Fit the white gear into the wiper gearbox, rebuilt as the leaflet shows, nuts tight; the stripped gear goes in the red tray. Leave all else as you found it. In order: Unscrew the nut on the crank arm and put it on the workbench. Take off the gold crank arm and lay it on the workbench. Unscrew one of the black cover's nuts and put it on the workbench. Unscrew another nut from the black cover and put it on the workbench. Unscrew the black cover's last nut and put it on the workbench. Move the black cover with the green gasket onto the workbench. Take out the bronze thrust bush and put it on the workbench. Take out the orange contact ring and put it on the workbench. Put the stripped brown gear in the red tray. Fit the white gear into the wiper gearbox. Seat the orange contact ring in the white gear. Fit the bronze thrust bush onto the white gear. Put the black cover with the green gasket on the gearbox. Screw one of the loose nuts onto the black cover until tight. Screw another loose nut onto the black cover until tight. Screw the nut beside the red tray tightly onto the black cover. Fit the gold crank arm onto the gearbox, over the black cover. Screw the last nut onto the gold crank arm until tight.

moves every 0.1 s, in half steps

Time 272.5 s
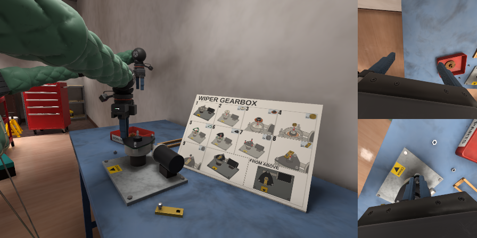C512 R451555403500600500507500600012e443478278 L433518541500600500546500411110e313485576

R499498497500534500500e504494512
R498498499500522500500
hold
hold
R499498497500502500510
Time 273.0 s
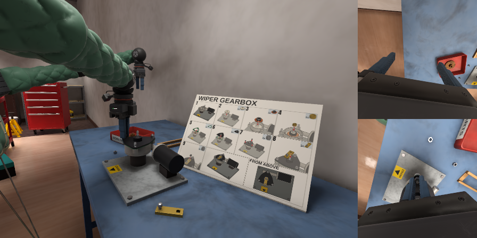C512 R451555403500600500520500598012e443477278 L433518541500600500546500411110e313485576

hold
hold
hold
hold
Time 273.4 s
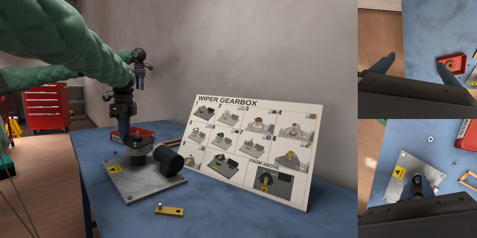C512 R451555403500600500520500598022e443477278 L433518541500600500546500411110e313485576

hold
R496478501
R497460501500496500503
R500454506501478498500
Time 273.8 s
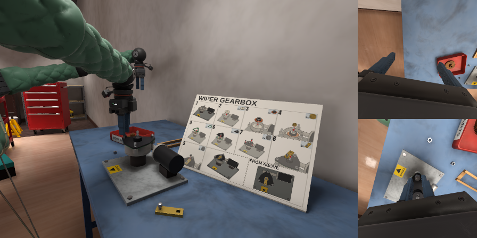C512 R451550403500600500517500599023e442476278 L433518541500600500546500411110e313485576

R503460516500456500500
R510476537498436499500e523490550
R520498558500424500500e532494571
R524524576500418500500e542506587
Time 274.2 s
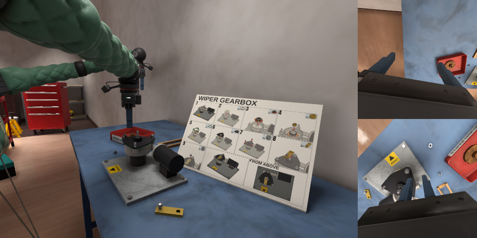C512 R455547413500600500468500595025e446474286 L433518541500600500546500411110e313485576

R525544585500416500500e546520597
R526560588501416498500e546530603
R527570586503416499500e543540602
R522574571502418501500e536546589
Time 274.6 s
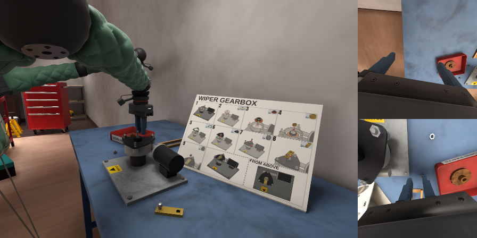C512 R461561431500600499418500557025e454479305 L433518541500600500546500411110e313485576

R516570552501418498500e529548569
R509558529503424499500e519540547
R503542510502438501500e512532526
R500522500503462499500e508526513
